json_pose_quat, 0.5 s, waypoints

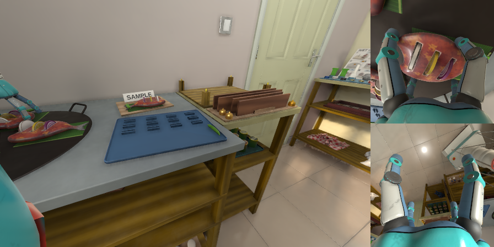R 301 -379 313, 0 0 -100, 0 100 0, 126, tips 0 -73 123, 72 0 123, 0 72 123, -72 0 123. L 94 766 26, 0 0 -100, -51 86 0, 102, tips 0 59 124, 77 0 121, 0 -56 123, -75 0 122. Base. Head 40 27. Camera 147 59 221, 68 57 -45, 64 -77 0
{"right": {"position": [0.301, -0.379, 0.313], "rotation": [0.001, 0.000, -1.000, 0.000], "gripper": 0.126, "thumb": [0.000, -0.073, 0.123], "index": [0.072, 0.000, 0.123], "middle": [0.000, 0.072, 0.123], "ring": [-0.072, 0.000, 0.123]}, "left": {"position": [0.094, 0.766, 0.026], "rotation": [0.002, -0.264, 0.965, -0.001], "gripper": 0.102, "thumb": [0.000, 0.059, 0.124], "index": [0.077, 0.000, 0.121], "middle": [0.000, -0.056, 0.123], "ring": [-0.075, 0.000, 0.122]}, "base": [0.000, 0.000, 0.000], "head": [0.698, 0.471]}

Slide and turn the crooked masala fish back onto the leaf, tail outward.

{"left": {"position": [0.094, 0.765, 0.020], "rotation": [0.002, -0.267, 0.964, 0.000], "gripper": 0.088, "thumb": [0.000, 0.051, 0.125], "index": [0.075, 0.000, 0.122], "middle": [0.000, -0.044, 0.124], "ring": [-0.075, 0.000, 0.121]}}
